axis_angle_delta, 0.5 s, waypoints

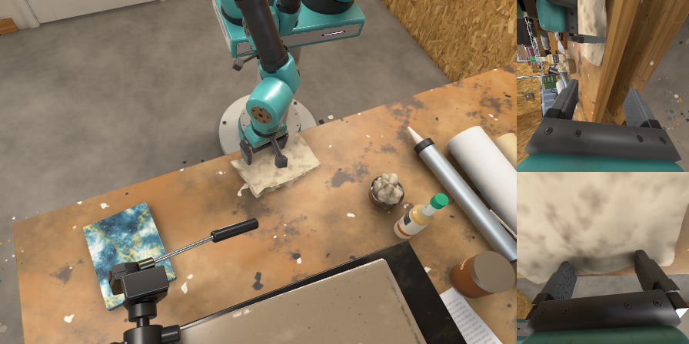R 562 -261 14, 0 0 -100, 24 -97 0, 94. L 417 -171 61, 86 8 -50, -50 -5 -87, 72. Camera 1026 -462 804, -45 19 -88, 29 96 6

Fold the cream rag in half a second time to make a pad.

right position: 2.1 -0.2 -0.3; rotation: 0.01 0.00 1.00 31.7; gripper: 9.4
left position: 0.0 0.0 0.0
